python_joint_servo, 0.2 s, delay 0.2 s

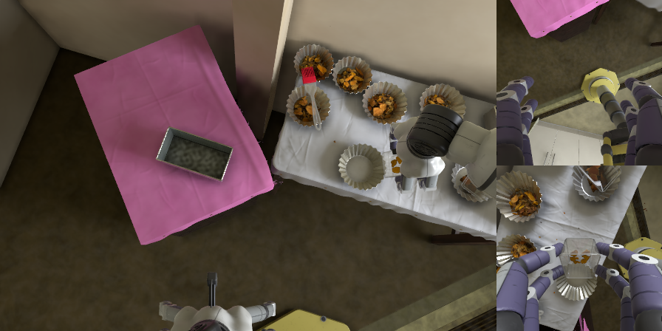R joints 121 35 -122 89 108 -88 -126, 748 -388 870, -4 -20 -98, -99 15 1, 65, tips 29 -43 234, 29 47 234, -29 48 234, -29 -47 234. L joints 127 41 -92 117 -56 97 -27, 484 218 1060, 0 0 -100, -25 -97 0, 202, tips 29 117 235, 29 -117 235, -29 -117 235, -29 117 235. Torso joints 461. Camera 625 120 2039, 18 -5 -98, -24 -97 1
right.servo_j([2.109, 0.611, -2.126, 1.559, 1.892, -1.538, -2.192])
right.gripper.move(0.065)
right.move_thumb(0.029, -0.043, 0.234)
right.move_index(0.029, 0.047, 0.234)
right.move_middle(-0.029, 0.048, 0.234)
right.move_ring(-0.029, -0.047, 0.234)
left.servo_j([2.215, 0.718, -1.604, 2.038, -0.970, 1.699, -0.469])
left.gripper.move(0.202)
left.move_thumb(0.029, 0.117, 0.235)
left.move_index(0.029, -0.117, 0.235)
left.move_middle(-0.029, -0.117, 0.235)
left.move_ring(-0.029, 0.117, 0.235)
torso.move(0.461)

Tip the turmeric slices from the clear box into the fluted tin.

right.servo_j([2.089, 0.452, -2.163, 1.500, 1.787, -1.614, -2.255])
right.gripper.move(0.050)
right.move_thumb(0.029, -0.039, 0.233)
right.move_index(0.029, 0.040, 0.232)
right.move_middle(-0.029, 0.036, 0.232)
right.move_ring(-0.029, -0.037, 0.232)
left.servo_j([2.215, 0.720, -1.603, 2.040, -0.970, 1.696, -0.468])
